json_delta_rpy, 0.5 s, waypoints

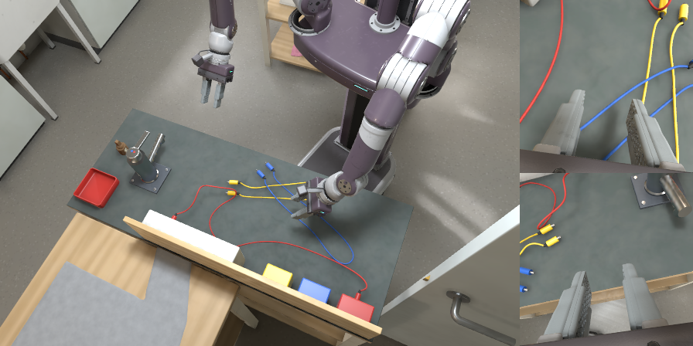R 434 -277 186, 62 17 -76, 25 -97 -1, 34. L 505 120 77, 40 -47 -79, -76 -65 0, 45. Base. Camera 828 396 1163, -28 -36 -89, -66 75 -9

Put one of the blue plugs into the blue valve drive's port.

{"right": {"position": {"x": 0.0, "y": 0.0, "z": -0.1}}, "left": {"position": {"x": -27.4, "y": -132.5, "z": -15.5}, "rotation": {"roll": 0.2, "pitch": 0.2, "yaw": -33.4}}, "base": {"forward": -0.1, "left": 0.0, "turn_left": 0.0}}
